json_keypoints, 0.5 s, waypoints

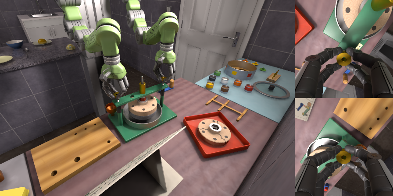R 567 -238 210, 0 1 -100, -82 -57 0, 5, tips 18 -11 146, 18 10 146, -18 11 146, -18 -11 146. L 596 23 212, 0 0 -100, -91 -42 0, 7, tips 19 12 146, 18 -11 146, -18 -11 145, -18 10 146. Base. Camera 1062 -489 590, -61 52 -59, 65 76 1
{"right": {"points": [566.7, -239.0, 329.6, 577.2, -231.1, 209.7, 556.5, -245.6, 209.6], "thumb": [18.2, -11.5, 145.8], "index": [18.4, 9.8, 145.9], "middle": [-18.4, 10.9, 145.8], "ring": [-18.4, -11.4, 146.2]}, "left": {"points": [595.8, 22.8, 331.9, 583.6, 17.6, 211.9, 607.8, 28.8, 211.9], "thumb": [18.6, 12.0, 145.6], "index": [18.4, -10.6, 145.8], "middle": [-18.4, -11.1, 145.3], "ring": [-18.4, 10.4, 145.6]}, "base": [0.0, 0.0, 0.000]}

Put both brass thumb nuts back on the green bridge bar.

{"right": {"points": [565.8, -237.2, 314.6, 574.4, -231.1, 194.7, 558.4, -243.2, 194.6], "thumb": [17.7, -5.2, 143.3], "index": [19.4, -2.2, 140.9], "middle": [-17.4, 0.0, 140.9], "ring": [-17.4, 3.4, 140.2]}, "left": {"points": [594.8, 23.6, 314.8, 586.6, 18.4, 194.8, 603.8, 28.7, 194.8], "thumb": [18.1, 5.0, 142.7], "index": [18.4, 1.3, 140.8], "middle": [-18.4, -1.1, 141.3], "ring": [-18.4, -0.9, 140.8]}, "base": [0.1, 0.0, 0.000]}
